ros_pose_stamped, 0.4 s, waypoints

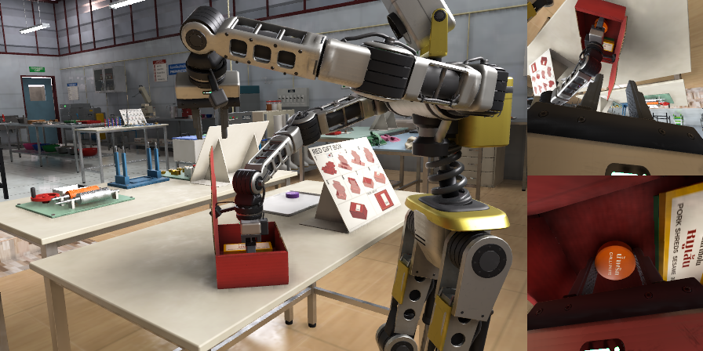R 505 25 24, 0 0 -100, 0 -100 0, 56. L 580 202 371, 0 -57 -82, 100 -1 0, 37. Base. Camera 551 1050 432, -8 -98 -18, -100 9 -3
right_pose: {position: {x: 0.5051, y: 0.0252, z: 0.0238}, orientation: {x: -1.000, y: 0.002, z: 0.000, w: 0.001}}
right_gripper: {position: 0.0564}
left_pose: {position: {x: 0.5795, y: 0.2022, z: 0.3708}, orientation: {x: 0.677, y: 0.671, z: -0.214, w: 0.213}}
left_gripper: {position: 0.0370}
base: {forward: 0.0000, left: 0.0000, turn_left: 0.000}

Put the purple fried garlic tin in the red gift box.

right_pose: {position: {x: 0.5052, y: 0.0249, z: 0.0170}, orientation: {x: -1.000, y: 0.002, z: 0.001, w: 0.001}}
right_gripper: {position: 0.0684}
left_pose: {position: {x: 0.5794, y: 0.2020, z: 0.3710}, orientation: {x: 0.677, y: 0.671, z: -0.214, w: 0.213}}
base: {forward: 0.0002, left: 0.0000, turn_left: 0.000}
